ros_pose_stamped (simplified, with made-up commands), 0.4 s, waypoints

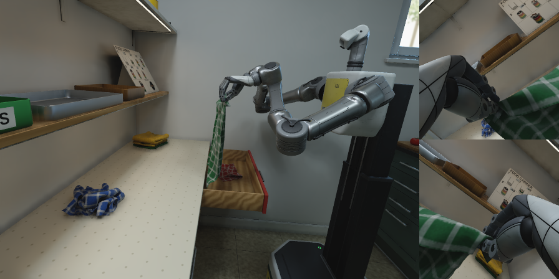R 644 -182 1218, 47 2 -88, 88 3 47, 0, tips 18 46 133, 25 57 136, 6 56 135, -11 51 131. L 644 84 1218, 48 -2 -88, -88 3 -48, 0, tips 18 -45 134, 26 -57 136, 7 -56 136, -11 -51 131. Base. Camera 672 1150 1313, 2 -96 -26, -100 -4 7
right_pose: {position: {x: 0.6442, y: -0.1818, z: 1.2176}, orientation: {x: 0.675, y: 0.696, z: 0.175, w: 0.168}}
right_gripper: {position: 0.0000}
right_thumb: {thumb_x: 0.0179, thumb_y: 0.0459, thumb_z: 0.1328}
right_index: {index_x: 0.0250, index_y: 0.0572, index_z: 0.1356}
right_middle: {middle_x: 0.0055, middle_y: 0.0560, middle_z: 0.1347}
right_ring: {ring_x: -0.0112, ring_y: 0.0513, ring_z: 0.1312}
left_pose: {position: {x: 0.6441, y: 0.0840, z: 1.2184}, orientation: {x: -0.673, y: 0.697, z: -0.177, w: 0.170}}
left_gripper: {position: 0.0000}
left_thumb: {thumb_x: 0.0176, thumb_y: -0.0448, thumb_z: 0.1341}
left_index: {index_x: 0.0256, index_y: -0.0572, index_z: 0.1358}
left_middle: {middle_x: 0.0068, middle_y: -0.0563, middle_z: 0.1355}
left_ring: {ring_x: -0.0111, ring_y: -0.0512, ring_z: 0.1315}
base: {forward: 0.0000, left: 0.0000, turn_left: 0.000}

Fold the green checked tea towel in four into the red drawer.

right_pose: {position: {x: 0.6444, y: -0.1802, z: 1.2178}, orientation: {x: 0.675, y: 0.696, z: 0.175, w: 0.169}}
right_thumb: {thumb_x: 0.0218, thumb_y: 0.0784, thumb_z: 0.1155}
right_index: {index_x: 0.0201, index_y: 0.0344, index_z: 0.1243}
right_middle: {middle_x: 0.0052, middle_y: 0.0462, middle_z: 0.1293}
right_ring: {ring_x: -0.0112, ring_y: 0.0511, ring_z: 0.1311}
left_pose: {position: {x: 0.6444, y: 0.0855, z: 1.2182}, orientation: {x: -0.673, y: 0.697, z: -0.177, w: 0.170}}
left_thumb: {thumb_x: 0.0188, thumb_y: -0.0536, thumb_z: 0.1308}
left_index: {index_x: 0.0241, index_y: -0.0508, index_z: 0.1328}
left_middle: {middle_x: 0.0066, middle_y: -0.0535, middle_z: 0.1343}
base: {forward: -0.0274, left: -0.0582, turn_left: 0.000}
